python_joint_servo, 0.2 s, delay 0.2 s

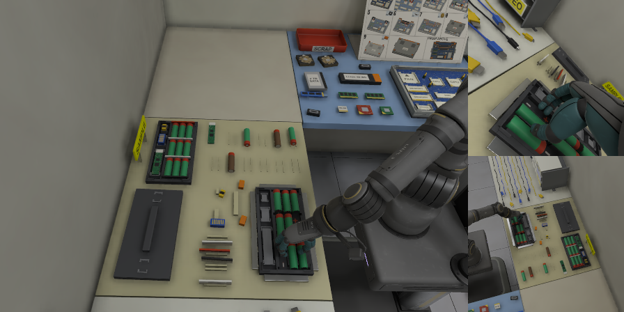R joints -57 -9 -26 132 -46 30 68, 403 152 833, 0 3 -100, 100 -3 0, 25, tips 13 21 104, 20 58 105, 6 58 105. Torso joints 383. Base. Camera 566 480 1558, -3 -64 -76, -100 0 4
arm.servo_j([-1.003, -0.159, -0.458, 2.310, -0.800, 0.531, 1.183])
arm.gripper.move(0.025)
arm.move_thumb(0.013, 0.021, 0.104)
arm.move_index(0.020, 0.058, 0.105)
arm.move_middle(0.006, 0.058, 0.105)
torso.move(0.383)
base.move(0.000, 0.000, 0.000)

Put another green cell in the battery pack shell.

arm.servo_j([-0.913, -0.229, -0.377, 2.275, -0.834, 0.858, 1.490])
arm.move_thumb(0.012, 0.020, 0.105)
arm.move_index(0.020, 0.058, 0.106)
arm.move_middle(0.006, 0.059, 0.105)
base.move(0.000, 0.000, 0.001)
